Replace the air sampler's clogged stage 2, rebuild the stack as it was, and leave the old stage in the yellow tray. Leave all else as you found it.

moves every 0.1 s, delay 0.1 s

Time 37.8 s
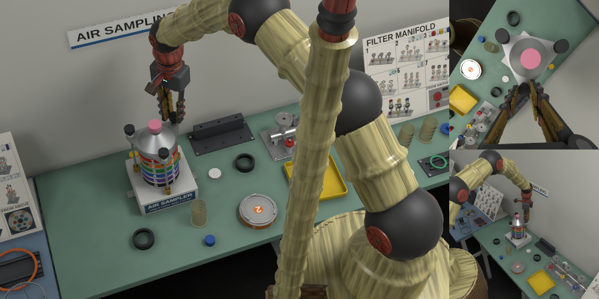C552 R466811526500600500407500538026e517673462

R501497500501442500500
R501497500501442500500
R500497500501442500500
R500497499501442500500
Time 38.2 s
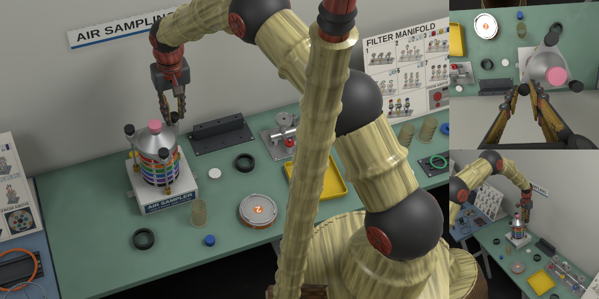C552 R467811526500600500410500457026e517673462

R500497499501442500500
R500497499501442500500
R500497499501442500500
R500497499501442500500
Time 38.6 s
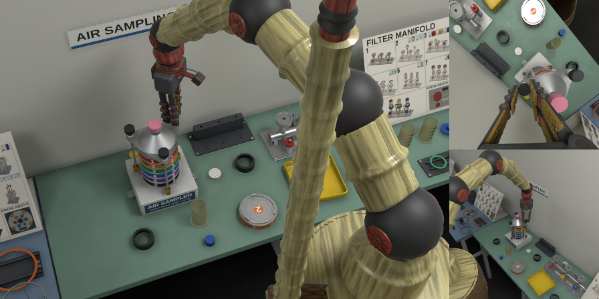C552 R467810527500600500482500402026e517673462

R500497499501442500500
R500497499501442500500
R500497499501442500500
R500497498501442500500
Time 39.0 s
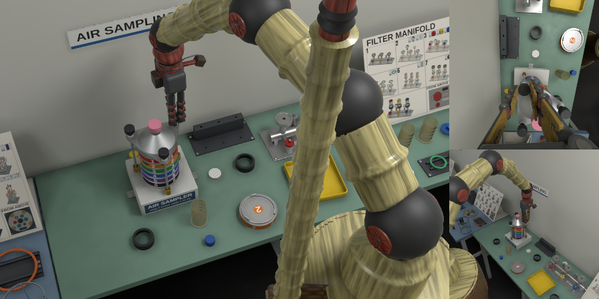C552 R467810527500600500552500415026e517673462

R500497498501442500500
R500497498500442500500
R501497498500442501500
R501497498500442501500
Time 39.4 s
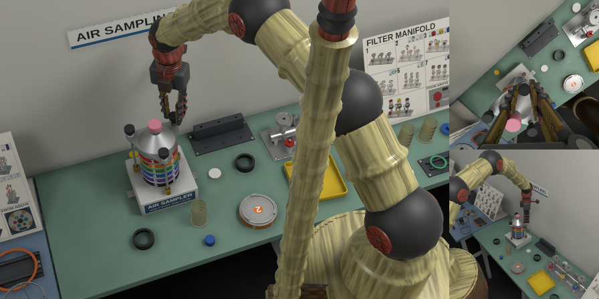C552 R466810527501600500598499481026e517673462

R501497498500446500500
R501497498500465500500
hold
hold
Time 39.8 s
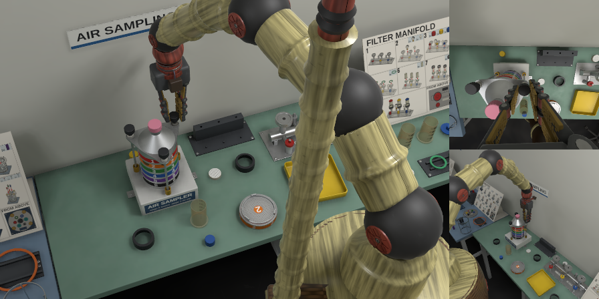C552 R466810527500600500591500542026e517673462

R501497498500500500500
R501497498500500500510
R501497498500500500508
hold
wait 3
